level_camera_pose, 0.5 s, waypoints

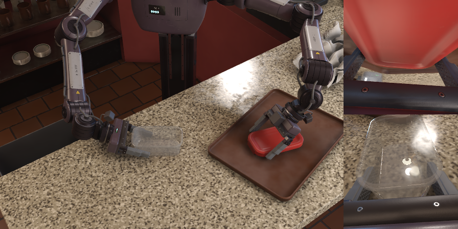R -104 1001 908, 94 34 -6, -6 0 -100, 78. L 264 997 902, -64 75 -20, 31 0 -95, 107. Camera 1023, -2 69 72, 100 2 0
R474750477594534494494500400078 L566749475436575480531500405107

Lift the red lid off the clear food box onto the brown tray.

R474750477594534494494500400068 L566743475437575480531500405110
